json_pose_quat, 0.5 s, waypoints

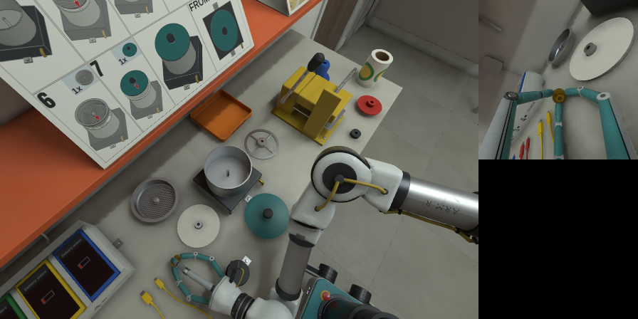R 639 159 22, 93 5 -36, -36 -1 -93, 27, tips 0 -17 198, 18 12 199, -17 10 199. Camera 508 110 725, 20 -40 -89, -84 -53 5
{"arm": {"position": [0.639, 0.159, 0.022], "rotation": [0.413, -0.596, 0.568, -0.389], "gripper": 0.027, "thumb": [0.000, -0.017, 0.198], "index": [0.018, 0.012, 0.199], "middle": [-0.017, 0.010, 0.199]}}

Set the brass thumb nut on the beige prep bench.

{"arm": {"position": [0.639, 0.159, 0.021], "gripper": 0.033, "thumb": [0.000, -0.021, 0.198], "index": [0.022, 0.014, 0.199], "middle": [-0.019, 0.012, 0.199]}}
